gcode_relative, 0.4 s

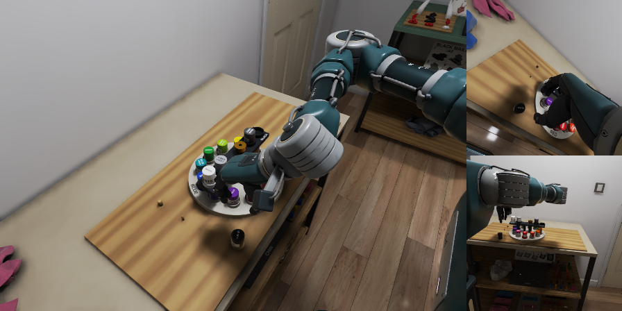R 418 16 147, 1 0 -100, 100 6 1, 49, tips 15 15 124, 23 78 125, 7 78 125, -10 40 66, -21 39 60. Base. Camera 233 289 609, 42 -57 -71, -82 -58 -1

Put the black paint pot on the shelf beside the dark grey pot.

G91 G1 X-8.5 Y14.2 Z-53.0 A0.0 B0.0 C0.2 S48.8
